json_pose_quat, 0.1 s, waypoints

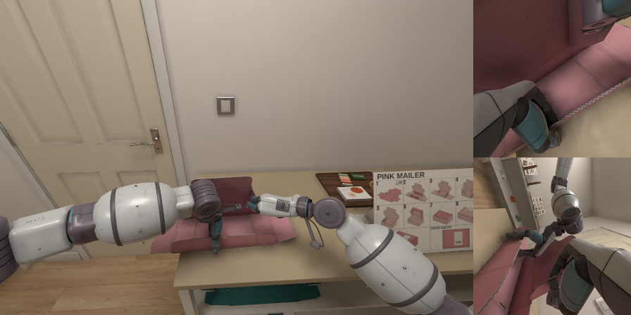R 695 -148 949, 75 29 -60, -1 91 42, 0, tips 22 43 133, 28 64 135, 9 56 78. L 647 7 822, -38 2 -93, -93 3 38, 21, tips 22 -28 153, 29 -68 151, 6 -72 151. Base. Camera 205 -12 1457, 85 -11 -52, -13 -99 0
{"right": {"position": [0.695, -0.148, 0.949], "rotation": [0.401, 0.081, 0.891, 0.197], "gripper": 0.000, "thumb": [0.022, 0.043, 0.133], "index": [0.028, 0.064, 0.135], "middle": [0.009, 0.056, 0.078]}, "left": {"position": [0.647, 0.007, 0.822], "rotation": [0.130, 0.683, -0.705, -0.141], "gripper": 0.021, "thumb": [0.022, -0.028, 0.153], "index": [0.029, -0.068, 0.151], "middle": [0.006, -0.072, 0.151]}, "base": [0.000, 0.000, 0.000]}

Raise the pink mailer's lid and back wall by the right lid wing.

{"right": {"position": [0.758, -0.147, 0.967], "rotation": [0.290, 0.126, 0.925, 0.209], "gripper": 0.001, "thumb": [0.025, 0.051, 0.130], "index": [0.029, 0.058, 0.131]}, "left": {"position": [0.645, 0.008, 0.809], "rotation": [0.136, 0.683, -0.702, -0.150], "gripper": 0.027, "thumb": [0.022, -0.030, 0.153], "index": [0.030, -0.077, 0.154], "middle": [0.006, -0.079, 0.155]}, "base": [0.000, -0.001, 0.001]}
